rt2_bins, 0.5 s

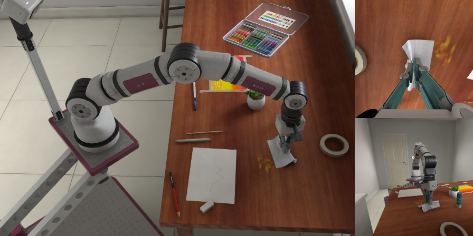R 788 -497 39, 0 0 -100, -88 48 0, 3. Camera -1 -1014 1162, 38 57 -73, 78 -62 -7

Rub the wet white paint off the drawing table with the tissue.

0 136 139 126 128 128 128 244
